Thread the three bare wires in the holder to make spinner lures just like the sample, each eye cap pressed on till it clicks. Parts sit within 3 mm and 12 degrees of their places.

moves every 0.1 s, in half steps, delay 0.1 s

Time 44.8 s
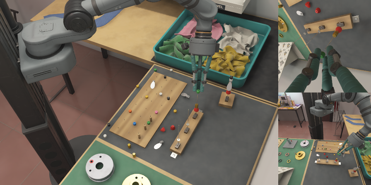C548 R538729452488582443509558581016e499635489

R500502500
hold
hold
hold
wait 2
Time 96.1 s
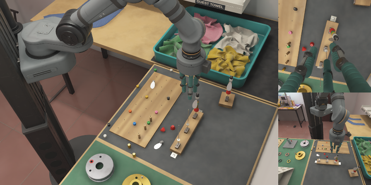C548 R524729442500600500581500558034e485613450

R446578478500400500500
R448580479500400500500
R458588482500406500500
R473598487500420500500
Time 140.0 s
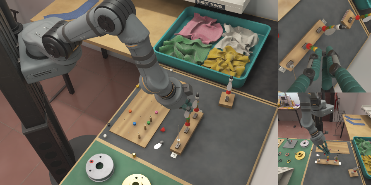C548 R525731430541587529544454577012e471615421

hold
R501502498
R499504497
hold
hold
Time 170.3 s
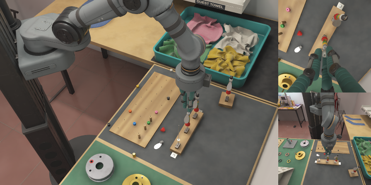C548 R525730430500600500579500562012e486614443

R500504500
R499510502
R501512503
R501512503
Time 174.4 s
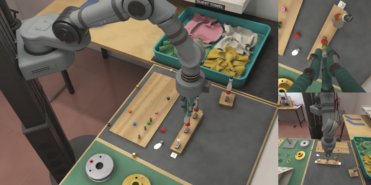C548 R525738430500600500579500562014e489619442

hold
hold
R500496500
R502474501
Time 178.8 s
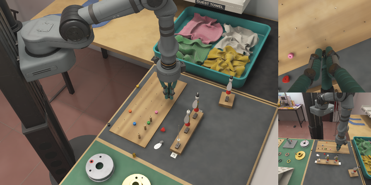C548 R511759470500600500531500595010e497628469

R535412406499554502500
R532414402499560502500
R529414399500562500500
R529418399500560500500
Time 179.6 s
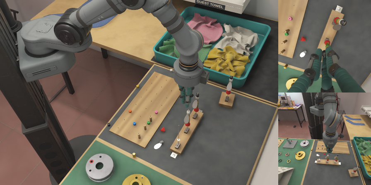C548 R525728431500600501587500549010e484613444

R505518485
hold
R500500500
hold
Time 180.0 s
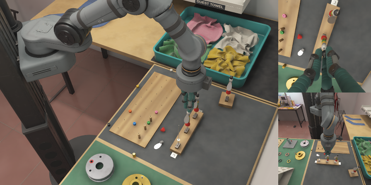C548 R526730429500600500588500547010e485615443

hold
R501506503
R500508504
R500510504
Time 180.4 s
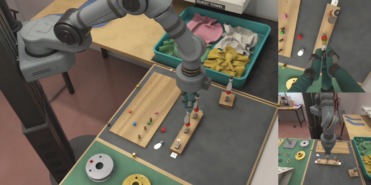C548 R526731429500600500588500547010e486615443

R498510504
R499510502
R500510500
R501508498
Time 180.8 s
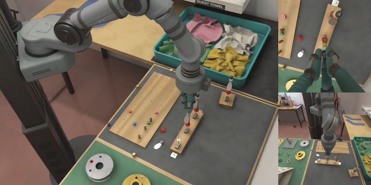C548 R525733430500600500588500547010e487616443

R500504500
hold
hold
hold
R500500500500490500500
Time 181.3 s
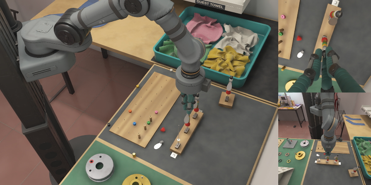C548 R525734430500600500588500547010e487617443

R500502500500480500500
R500508500
R500514500500496500500
hold
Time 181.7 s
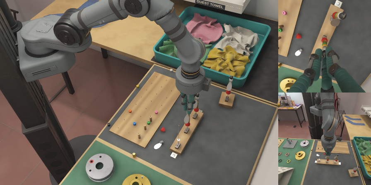C548 R525734430500600500583500555010e487617443

hold
hold
R500504500
R500500500
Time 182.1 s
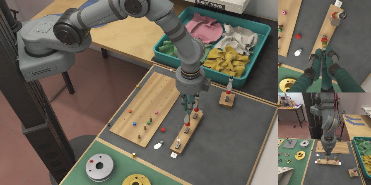C548 R525734430500600500583500555010e487617443

R500498500
hold
hold
R500498500500500500523
hold
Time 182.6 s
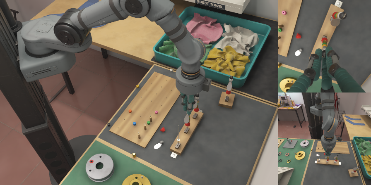C548 R525734430500600500583500555010e487617443

hold
hold
hold
hold
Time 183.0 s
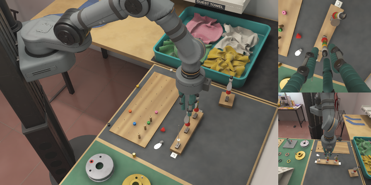C548 R525734430500600500583500555034e487617443

R498484499
R497456501
R485452504500480500500
R465472507502448501500
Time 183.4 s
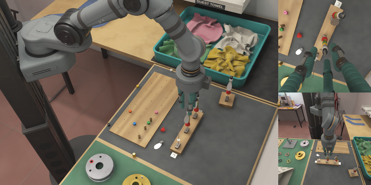C548 R525728430500600500582500557034e484612444

R454504507503424504500
R458528504503410504500
R465540503504404502500
R471540504504404502500
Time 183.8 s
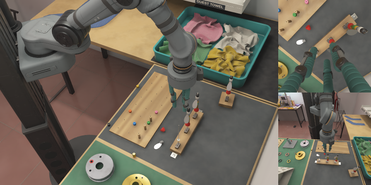C548 R516730431499600501537500593034e482611442

R474538503503404499500
R474538503504402500500
R475536501504404500500
R474536503504404500500
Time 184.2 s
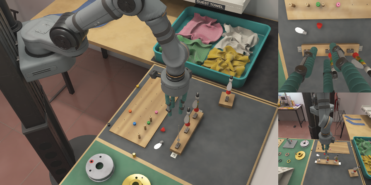C548 R510739432498600502466497594034e483615439

R474536503504402500500
R477538502505404498500
R479542503505404498500
R481546502505404498500
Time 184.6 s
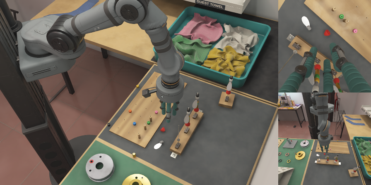C548 R505747432496600503412495547034e484620436

R486552502505404498500
R486560502505406498500
R490560502505426498500
R493550501504460497500
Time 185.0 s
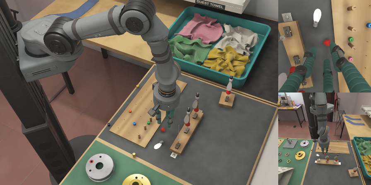C548 R501759433494600504402495479034e487631434

R498532499501486498500
R500514500
R500502500
hold
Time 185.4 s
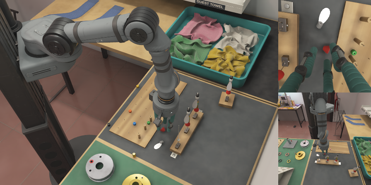C548 R501765433494600505405496468034e488635433

hold
hold
R502518501
R504536502500498500500
R504536502
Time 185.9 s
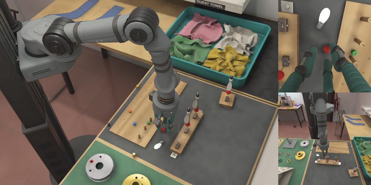C548 R501767433494600505405496468034e489638433

R500526500
R498512499
hold
hold
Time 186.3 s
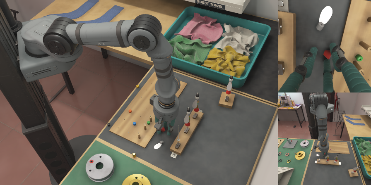C548 R501772433494600505406496468034e490642433

hold
R500500500500500500485
R500500500
hold
hold
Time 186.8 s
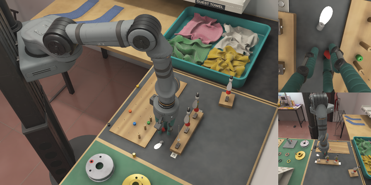C548 R501772433495600505405496468024e490642433

hold
hold
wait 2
R500478500496504500500
R500454500490506502500
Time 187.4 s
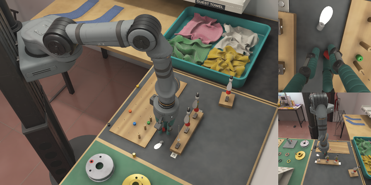C548 R501772433494600504405496468023e490640434

R498440508482508505500
R495440520476512508500
R498452532469512505500
R497464538464512500500
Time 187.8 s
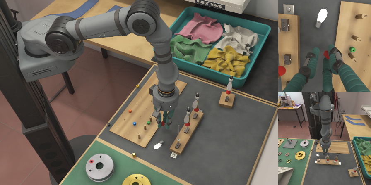C548 R501759435492599491403490476023e489629446

R496474545462512495500
R496488554457514488500
R498498559453514482500
R498500568447512472500
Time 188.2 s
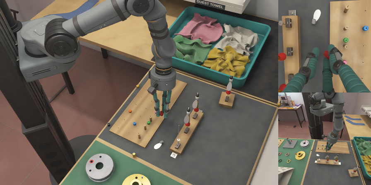C548 R500755446496593463401491488023e484632471

R497498579437514460500
R495498587435512450500
R493504592439510448500
R492520585450508451500
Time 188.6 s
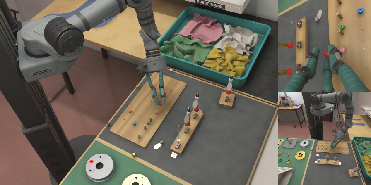C548 R499755463515566426402519496023e474653510

R494538571461504457500
R495550547476500468500
R496554522489498481500e470598521
R497542505497498492500
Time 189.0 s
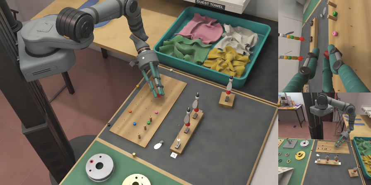C548 R498763476528538412411545491023e466680526

R499520497
R500506500502500501500
hold
hold
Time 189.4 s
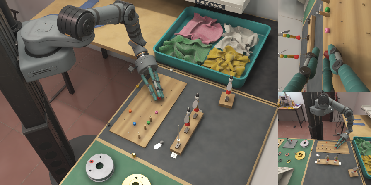C548 R498767476529537412412547490023e466683525

R501504498
R501508498
R500510500
R500510500
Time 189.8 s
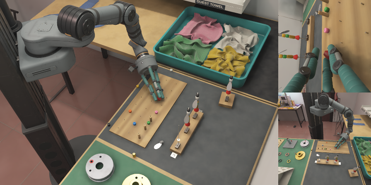C548 R498768476529537412412546491023e466685525

hold
R500500500
hold
hold
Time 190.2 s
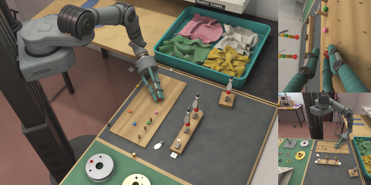C548 R498769476529537412412546491023e466685525

hold
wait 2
R500500500500500500514
R500500500500500500512
hold
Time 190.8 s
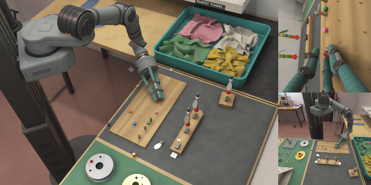C548 R498769476529537412412546491025e466685525

hold
hold
R500500500
R500498500
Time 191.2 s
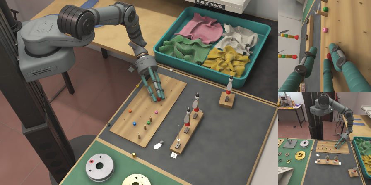C548 R498768476529537412412546491035e466685525

hold
hold
R498482499
R498466499504502502500
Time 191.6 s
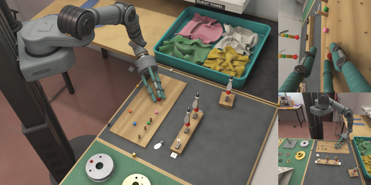C548 R498768476529537412412546491036e466683525

R500462500525508508500
R500468500549516513500
R499480497563522517500
R500492496569526523500
